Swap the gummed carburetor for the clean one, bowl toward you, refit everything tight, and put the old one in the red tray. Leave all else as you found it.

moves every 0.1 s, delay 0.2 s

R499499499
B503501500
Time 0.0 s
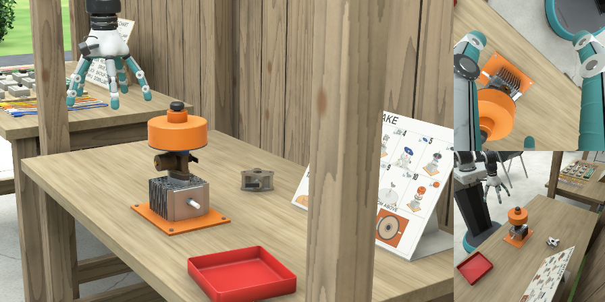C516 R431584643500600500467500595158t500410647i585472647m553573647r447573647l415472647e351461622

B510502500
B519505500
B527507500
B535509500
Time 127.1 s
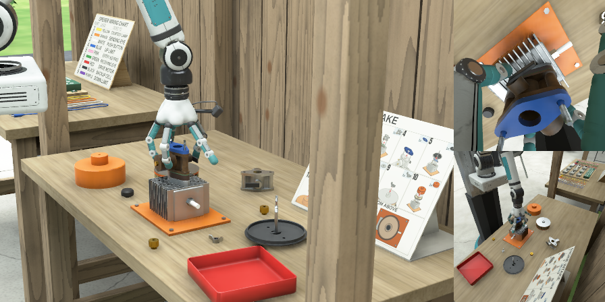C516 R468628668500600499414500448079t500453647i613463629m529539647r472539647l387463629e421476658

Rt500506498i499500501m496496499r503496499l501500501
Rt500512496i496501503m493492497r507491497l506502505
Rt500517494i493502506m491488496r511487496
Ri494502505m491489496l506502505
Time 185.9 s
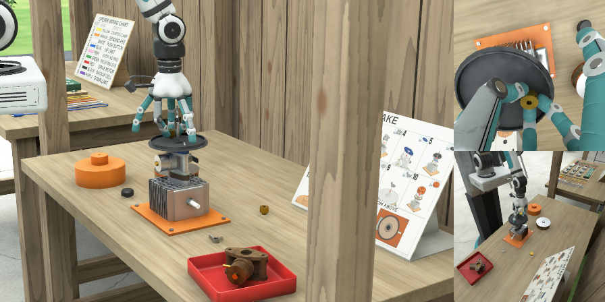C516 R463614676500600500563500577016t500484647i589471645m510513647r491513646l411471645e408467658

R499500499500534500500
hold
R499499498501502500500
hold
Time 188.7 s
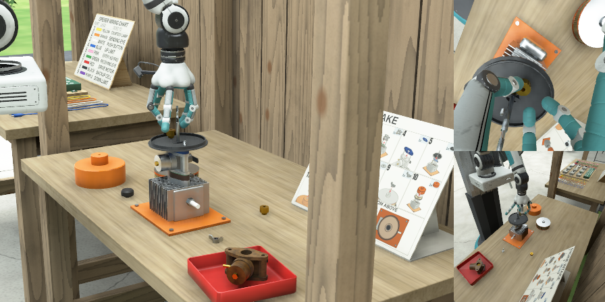C516 R465608676500600500598500520035t500475647i613463629m515521647r485520647l390464632e405465657

R496502530
R488488519t500503499
R489482493t500509497
R501496477t500505498
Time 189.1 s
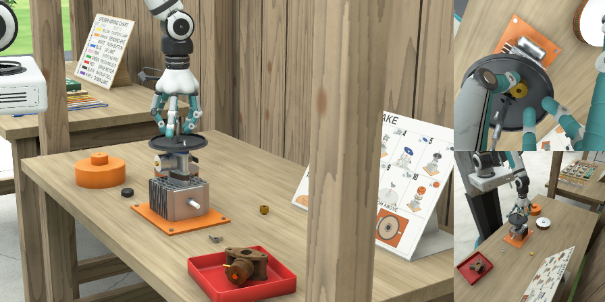C516 R466610680499600500598501520037t500471648i613463629m515521647r485520647l390465632e408467659

R514513481t500501499
R510513508
R497502530t500499500
R488488519
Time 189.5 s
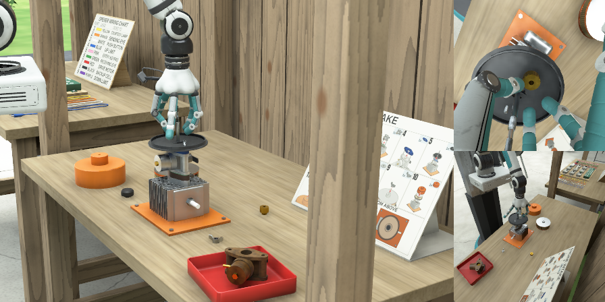C516 R469612674499600500598501520037t500471647i613463629m515521647r485520647l390465632e410468657

R489482493t500510498
R501496477t500505499
R514513481t500501500
R510513507t500499500
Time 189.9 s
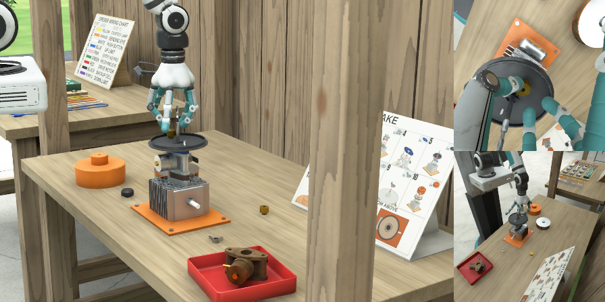C516 R466608675500600500598500520034t500476646i613463629m515521647r485520647l390465632e406466657

R497502530
R488488519
R489482493t500509497
R501496477t500505498
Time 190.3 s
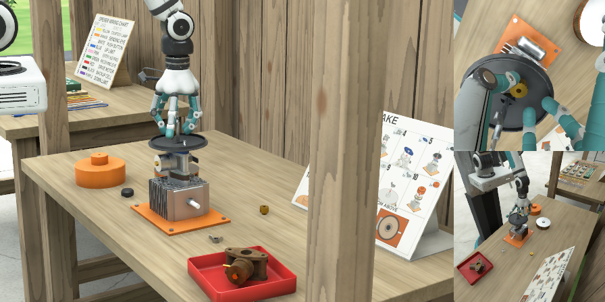C516 R467611680499600500598501520039t500468649i613463629m515521647r485520647l390465632e410468659

R514513481t500501500
R510513508
R497502530
R488488519
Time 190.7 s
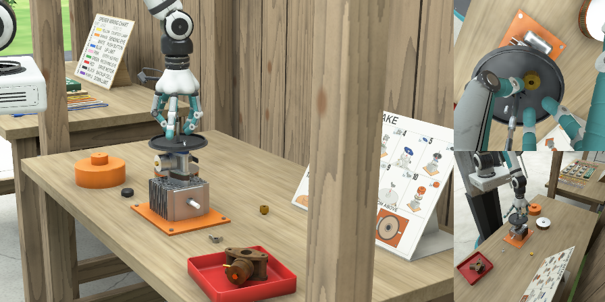C516 R469612673499600500598501520034t500475646i613463629m515521647r485520647l390465632e409467656

R487480494t500510497
R490485485
Rt500501499
Rt500499500
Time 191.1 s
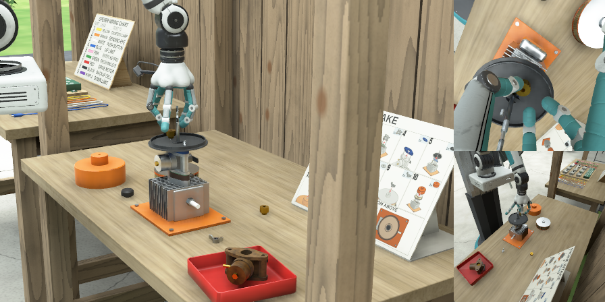C516 R464607677500600500598500520034t500476647i613463629m515521647r485520647l390465632e404464657

R500499500
hold
hold
hold
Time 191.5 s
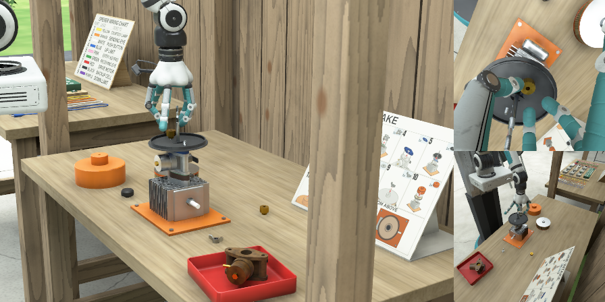C516 R464607676500600500598500520034t500475646i613463629m515521647r485520647l390465632e404464656

R499498499
hold
hold
hold
R510510490
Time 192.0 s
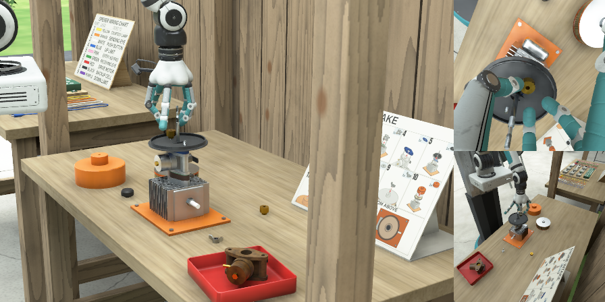C516 R464606676500600500598500520035t500475646i613463629m515521647r485520647l390465632e403464656

R518520486
R510515508
R496502529
R489488518
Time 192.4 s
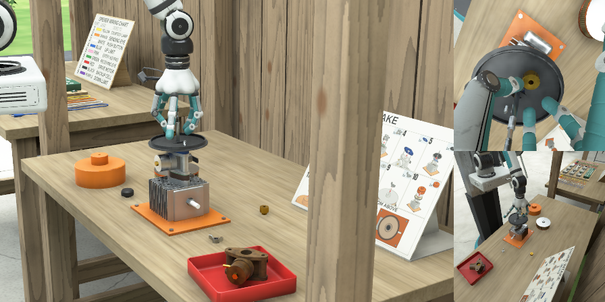C516 R469612674499600500598501520035t500474647i613463629m515521647r485520647l390465632e409467656

R489482491t500509497
R501496476
R514513481t500501500
R510513508
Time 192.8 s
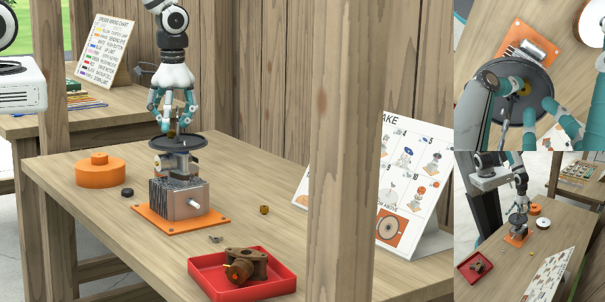C516 R465608676500600500598500520035t500475646i613463629m515521647r485520647l390465632e405465657

R496502530
R488488519
R489482492t500509497
R501496476
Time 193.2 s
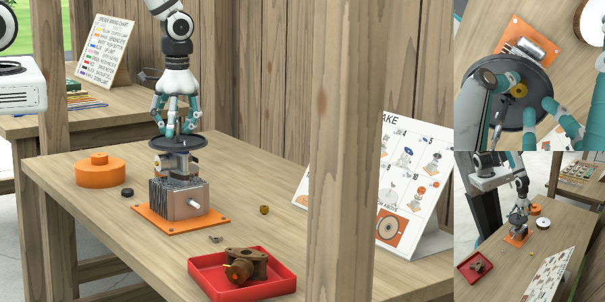C516 R467611680499600500598501520038t500469649i613463629m515521647r485520647l390465632e410468659

R514513481t500501499
R510513508
R497502530t500499500
R488488519
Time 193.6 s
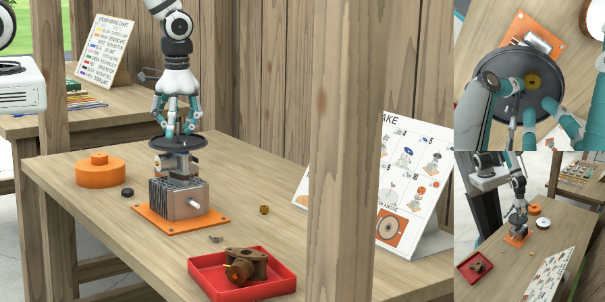C516 R469612673499600500598501520034t500475646i613463629m515521647r485520647l390465632e409467656

R489482493t500509498
R501496477t500505499
R514513481t500501500
R509513508
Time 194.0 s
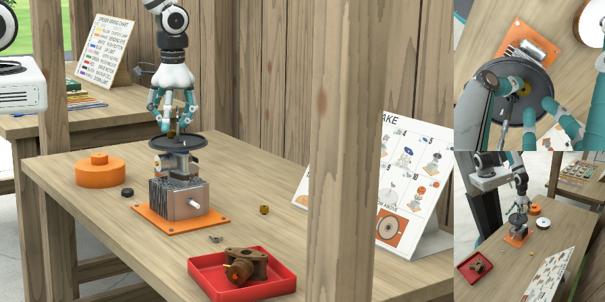C516 R465608676500600500598500520035t500475647i613463629m515521647r485520647l390465632e405465657

R496502530
R489488518
R490482492t500509497
R501495477
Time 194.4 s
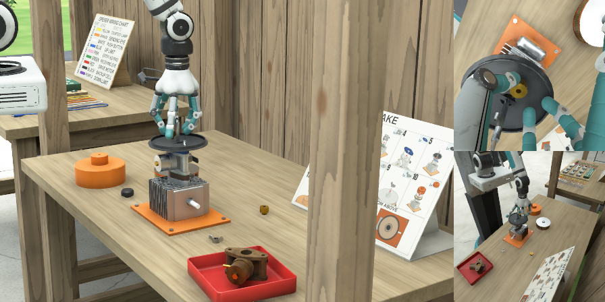C516 R466610680500600500598501520037t500472648i613463629m515521647r485520647l390465632e408467659

R514513481t500501500
R509514508t500499500
R496502530
R488488519
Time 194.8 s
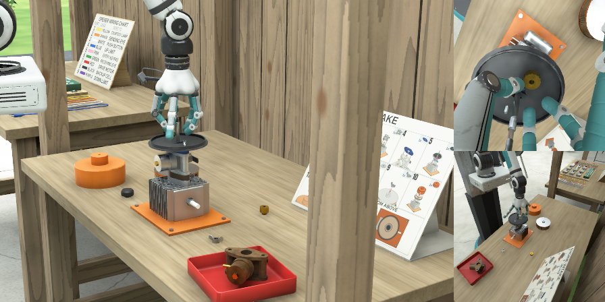C516 R469612674499600500598501520037t500472648i613463629m515521647r485520647l390465632e410468657

R489482492t500509497
R501495477
R514512481t500501500
R510514508
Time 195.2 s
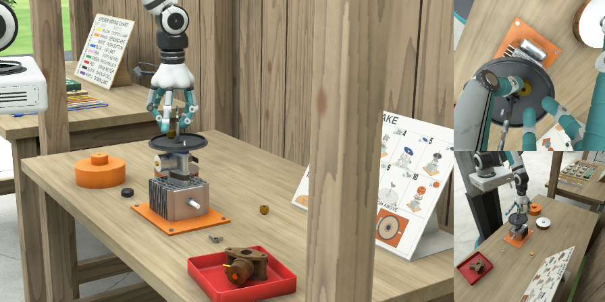C516 R466609675500600500598500520034t500475646i613463629m515521647r485520647l390465632e406466656

R497503530
R488488519
R489482492t500509497
R501496476
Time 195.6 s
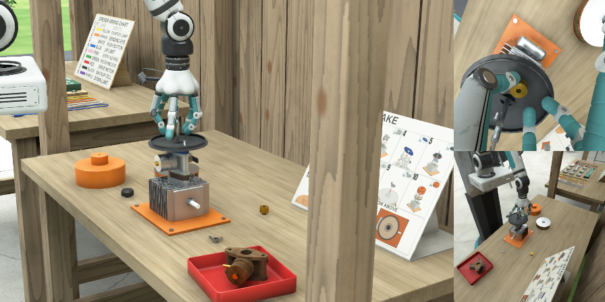C516 R466611680499600500598501520037t500471648i613463629m515521647r485520647l390465632e408467659

R514512481t500501500
R510513508
R497502531
R488489519t500503499
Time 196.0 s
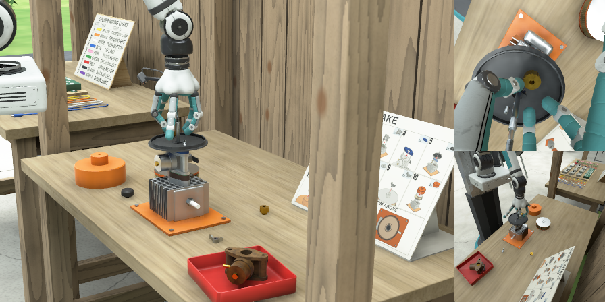C516 R469612674499600500598501520037t500472648i613463629m515521647r485520647l390465632e410468657

R489482492t500509497
R501495476t500505498
R514512481t500501499
R509514508
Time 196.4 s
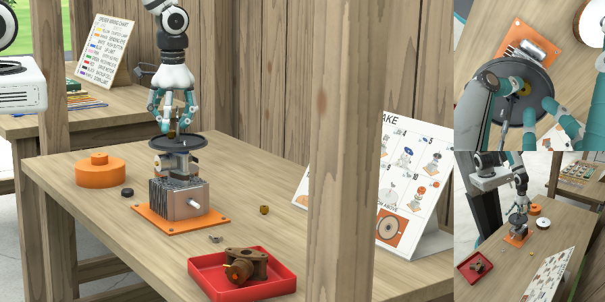C516 R465608676500600500598500520035t500475647i613463629m515521647r485520647l390465632e406466657

R496504530t500499500
R487499518t500503500
R485499493t500509498
R489499486
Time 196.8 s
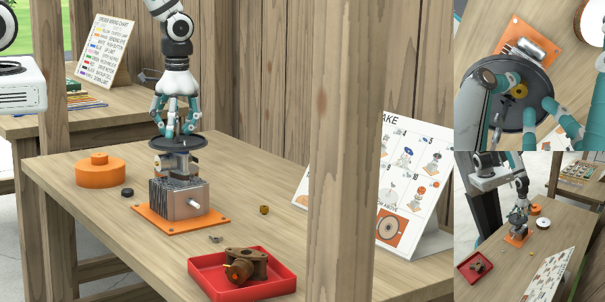C516 R466612679499600500598501520037t500472647i613463629m515521647r485520647l390465632e409468659

R495498493t500501500
Rt500499500
hold
R501500498
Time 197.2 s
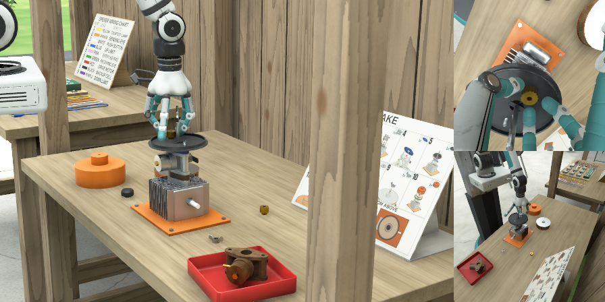C516 R463612676500600500598500520034t500475647i613463629m515521647r485520647l390465632e407466658

R512500491
R520499488
R511499509
R497497529
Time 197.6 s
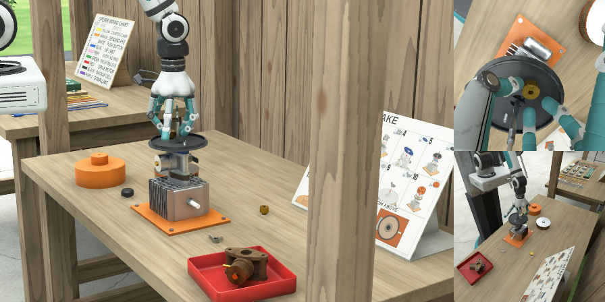C516 R468613673499600500598500520035t500474647i613463629m515521647r485520647l390465632e410468657

R489488517
R490483491t500509497
R501496476
R514513481t500501500
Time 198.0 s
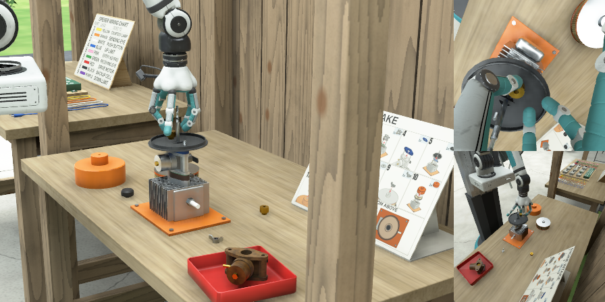C516 R465609678500600500598500520035t500474647i613463629m515521647r485520647l390465632e406466657

R509514508
R496502530
R488488519t500503499
R489482493t500509497
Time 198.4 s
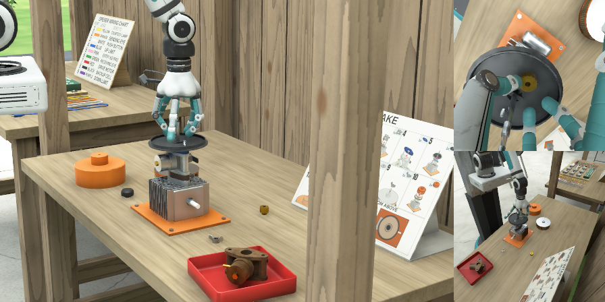C516 R468613676498600500598502520039t500468649i613463629m515521647r485520647l390465632e411468657

R501496477
R514513481t500501500
R510513508t500499500
R497503530
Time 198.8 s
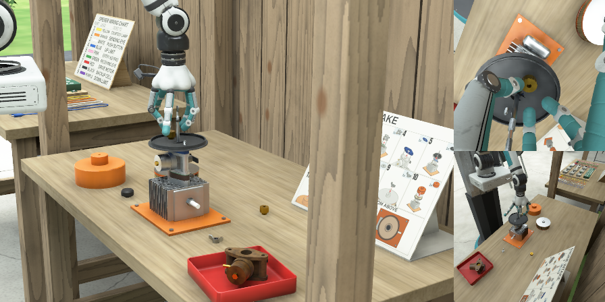C516 R468611673500600500598500520034t500476646i613463629m515521647r485520647l390465632e409467656

R487495518
R485493494500498499500t500510497
R488496485501481500500
R495501492501462500500t500501500
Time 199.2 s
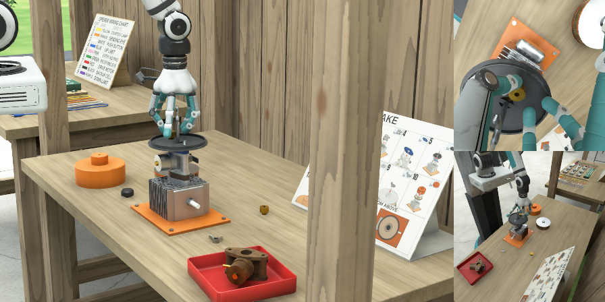C516 R464611678499600500598501522035t500474647i613463629m515521647r485520647l390465632e407467658

R499504498500454500500
R499504500500453500500
R499503500500454500500
R499503499500457499500
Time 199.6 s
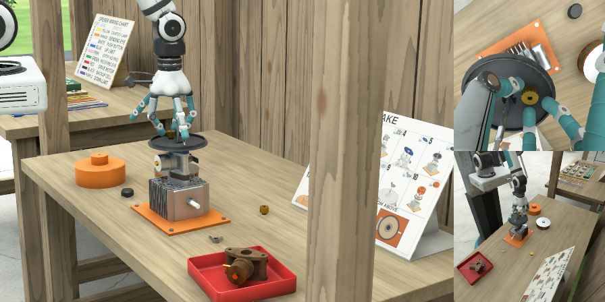C516 R463612676499600500571500570034t500475647i613463629m515521647r485520647l390465632e407466658

R499502499500473499500
R499500499500491500500
hold
hold
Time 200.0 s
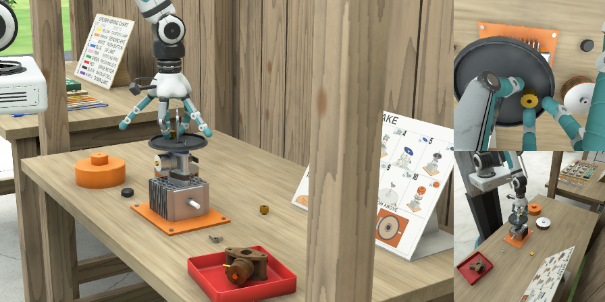C516 R463614676500600500528500596034t500475647i613463629m515521647r485520647l390465632e408467658

Rt500502500m499499500r501499500l497499497
R500499499500501500500t500505500m497496500r503496500
Rt500505500
R499499499500501500500t500505500m497496500r503496500
Rt500505500m497496500r503496500
R500499499500501500500t500505500m497496500r503496500
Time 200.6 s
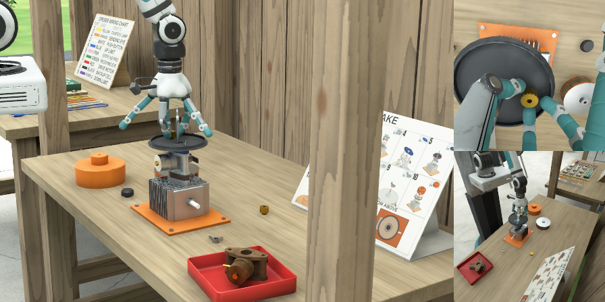C516 R463614676500600500529500596026t500480647i613463629m513518647r488517647l390465632e408467658

Rt500505500m497495500r503496500
R500500499500505500500t500501500m497495500r503495500
R499500499500523500500t500503499m499498499r501498499
R499500499500542500500t500507495i497501503m496496496r503495496l499499499
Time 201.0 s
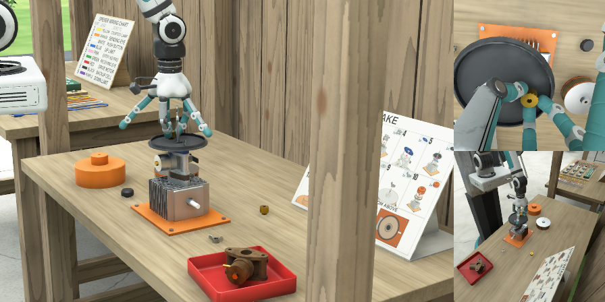C516 R463614676499600500530501595018t500483647i613463629m510514647r490514647l390465632e409467658

R499500498500550499500t500512493i494502505m493494494r505493494l502500502
R499499498500551499500t500513493m492493494r504491494l505501504
R499499499501551500500i494502505r501489495l507502506
R500499499501551500500t500511494i494502505m492495495r499487495l506502505
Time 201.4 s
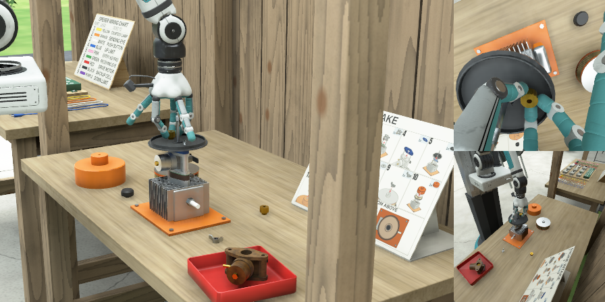C516 R463614676500600500575501566017t500484647i610464631m511513646r493515646l390464632e409467658

R500498498500536500500t500509496i494502505m492497497r497487496l506502505
R500498499500515500500i494502504
Rt501510495i494502504m489497496r502490496
R500499499t501511494i494502504m488497495r504491495
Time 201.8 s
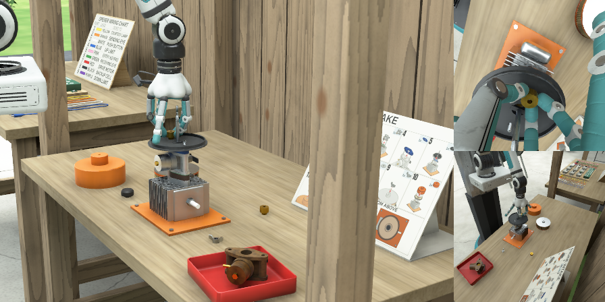C516 R463614676500600500600500501016t500485647i602467638m513511646r491513646l398467639e408467658

Ri493502504
Rt501511494r505492495
Rt501511494
Rt501511494i496501502m488497495
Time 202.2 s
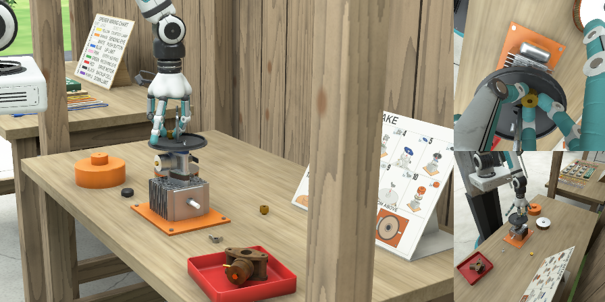C516 R463614676500600500600500501016t500485647i595469643m512512646r490512646l400467640e409467658

Rt500505497i499500501m495498498r502496498
Rt500499500i501500499m500499500r500499500
R500499499500499500500m501500500r500501500
Rm500501500r499501500
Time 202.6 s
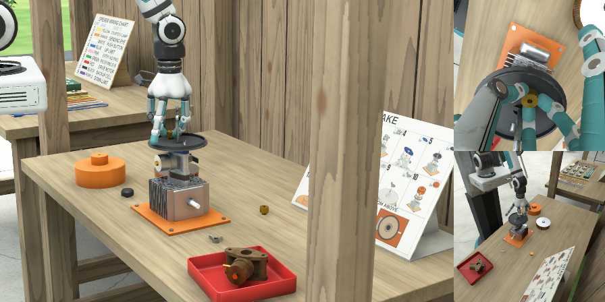C516 R463614676500600500600500501016t500485647i592470644m512512646r490513646l400467640e409467658

R499499499500499500500t500500499m500502500
Rt500499500r499501500
R499497499500491500500t500495500i502499500m502505500r497504500l499500499
R499494499500476500500t500492500i509497495m503507500r496506500l494498495
